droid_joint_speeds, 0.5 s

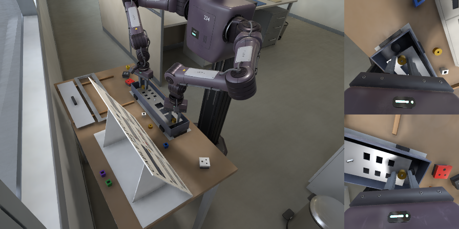R joints 92 45 -121 119 -64 -12 -41, 363 -177 58, 0 -1 -100, 37 -93 1, 32. L joints 81 44 -106 117 -72 -16 33, 362 151 59, 0 0 -100, 78 -63 0, 32. Torso joints 771. Base. Camera 841 774 830, -43 -58 -69, -83 55 6

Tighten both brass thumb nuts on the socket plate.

[0.12, -0.04, -0.14, 0.02, 0.10, 0.04, -2.05, 0.71, 0.01, 0.00, -0.01, 0.01, 0.01, -0.01, 2.02, 0.71, 0.000, 0.000, 0.000, 0.000]
